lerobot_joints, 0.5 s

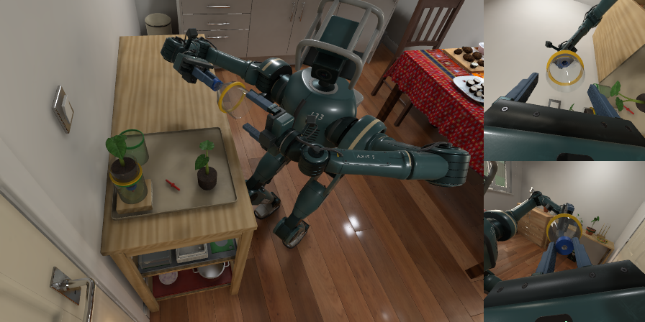R joints 103 66 -73 103 -9 55 -86, 401 -139 384, 0 100 -1, 86 0 50, 32. L joints -31 137 49 107 44 42 -8, 405 15 384, 2 -100 0, 0 0 -100, 96. Torso joints 251. Base. Camera 830 396 870, -47 -43 -77, -74 67 8
{"right_j1.pos": 103.3, "right_j2.pos": 66.2, "right_j3.pos": -72.6, "right_j4.pos": 102.8, "right_j5.pos": -9.1, "right_j6.pos": 54.9, "right_j7.pos": -85.7, "right_grip.pos": 29, "left_j1.pos": -31.5, "left_j2.pos": 136.5, "left_j3.pos": 48.9, "left_j4.pos": 107.4, "left_j5.pos": 44.0, "left_j6.pos": 42.0, "left_j7.pos": -7.5, "left_grip.pos": 87, "t1.pos": 250.8, "forward.pos": 0.0, "left.pos": 0.0, "turn_left.pos": 0.0}

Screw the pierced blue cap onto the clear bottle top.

{"right_j1.pos": 103.3, "right_j2.pos": 66.2, "right_j3.pos": -72.6, "right_j4.pos": 102.8, "right_j5.pos": -9.1, "right_j6.pos": 54.9, "right_j7.pos": -85.7, "right_grip.pos": 0, "left_j1.pos": -33.4, "left_j2.pos": 139.5, "left_j3.pos": 51.9, "left_j4.pos": 107.6, "left_j5.pos": 46.8, "left_j6.pos": 39.1, "left_j7.pos": -9.6, "left_grip.pos": 84, "t1.pos": 250.9, "forward.pos": -0.1, "left.pos": 0.0, "turn_left.pos": 0.0}
